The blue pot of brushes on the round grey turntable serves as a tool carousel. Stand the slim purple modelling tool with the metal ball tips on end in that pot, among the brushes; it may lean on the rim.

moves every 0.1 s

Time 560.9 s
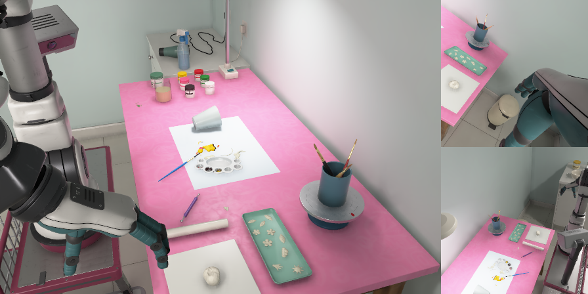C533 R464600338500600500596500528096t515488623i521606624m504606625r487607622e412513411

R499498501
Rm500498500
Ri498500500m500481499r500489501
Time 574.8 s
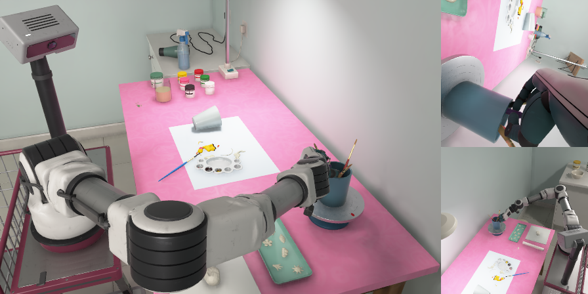C533 R571647453580539545448508585000t519535607i519556608m507544565r490542557e481597342

Rt500496501i500504500
Rt500496501i500504500
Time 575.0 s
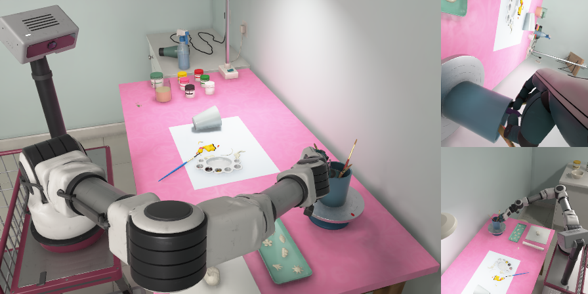C533 R571647453580539545448508585004t519533607i519558608m507544565r490542557e481597342

Rt500498500i500504500m500500501r500500501
Rt499500499i499503500m500499505r500499505
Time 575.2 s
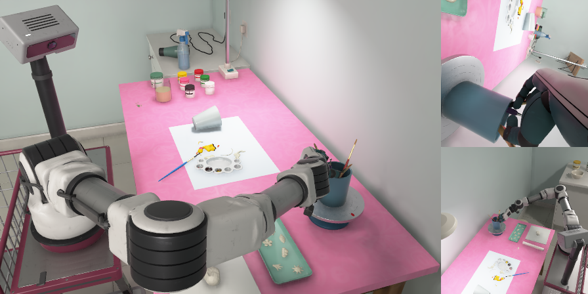C533 R571647453580539545448508585006t519531607i519561608m507544566r490542558e481597342

Rm500500506r500499505
R496498499m499500506r500499505
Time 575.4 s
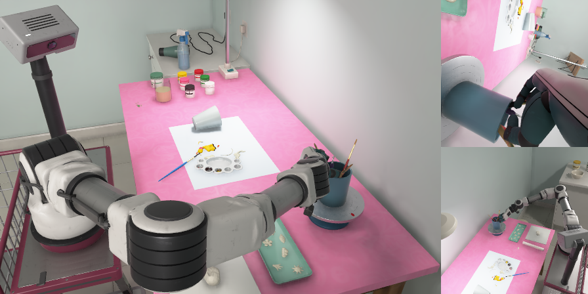C533 R571647453580539545448508585006t518532607i518562608m507544570r490541562e481597342

R489495495t499500500m499500504r500499504e491503491
R482491490m500500502
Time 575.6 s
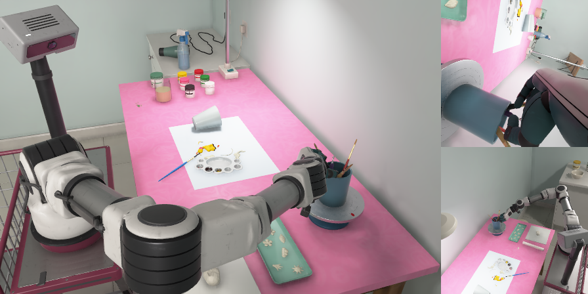C533 R568646452580539545448508585006t518532607i518562608m506543573r490540565e479597340

R476487486m500500502r500500502
R471483484t499488500i499511500
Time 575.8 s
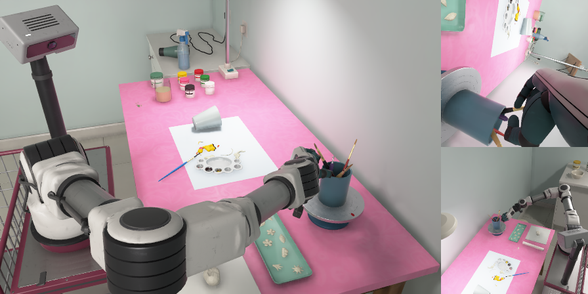C533 R563644448580539545448509585007t517531607i518563608m506544574r490540566e475596337

R468478482t499487500i498513499
R470477483
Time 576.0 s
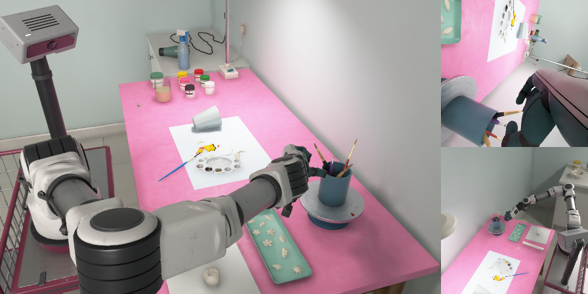C533 R556639444580539545449509585022t517521607i517573608m506544574r490540566e467592332

R472477484
R476478487i500501500
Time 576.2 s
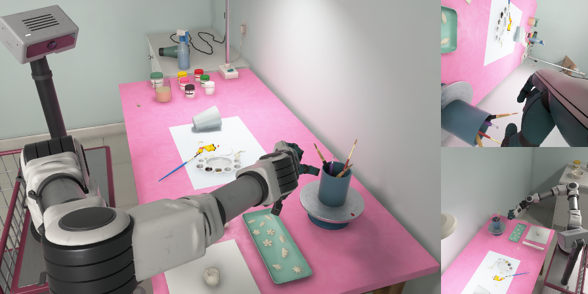C533 R550634441580539545448509585025t517519607i516575607m506544574r490540566e460589329

R480481490
R487487493
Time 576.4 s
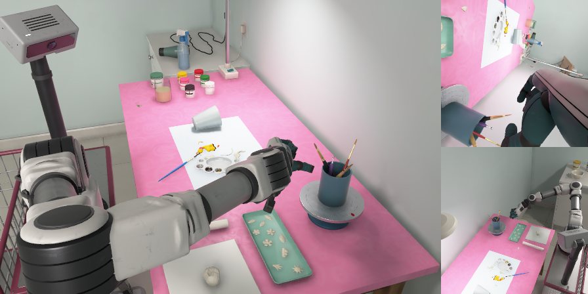C533 R546631438580539545448509585025t517519607i516575607m506544574r490540566e455586327

R494494497
hold
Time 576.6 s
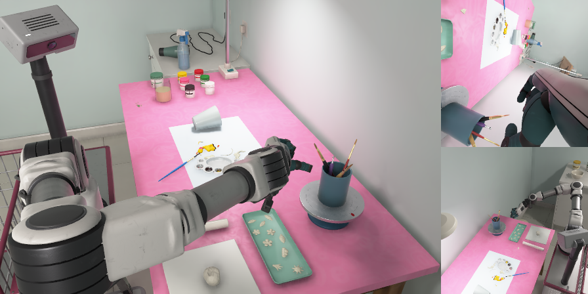C533 R546630438580539545448508585025t517519607i516575607m506544574r490540566e453586327

hold
R499498501
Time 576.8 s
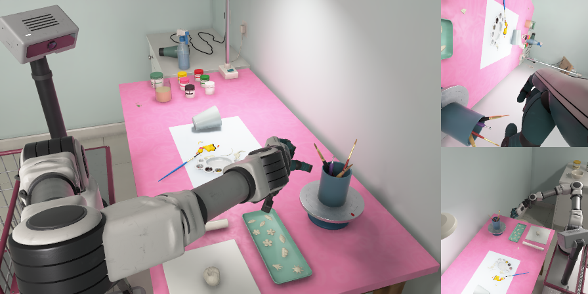C533 R546630438580539545448508585025t517519607i516575607m506544574r490540566e453586327

hold
hold
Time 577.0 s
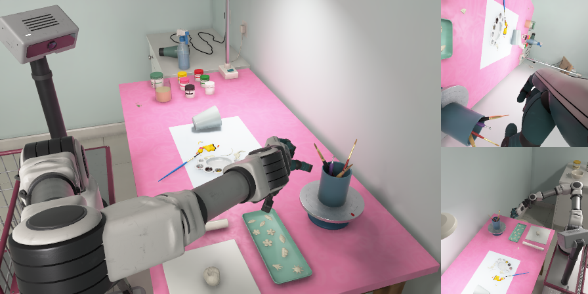C533 R546630438580539545448508585025t517519607i516575607m506544574r490540566e453586327

hold
hold
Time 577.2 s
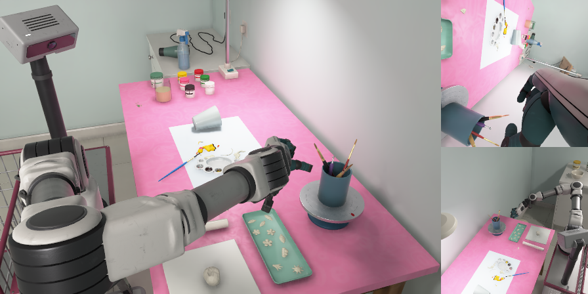C533 R546630438580539545448508585025t517519607i516575607m506544574r490540566e453586327

done
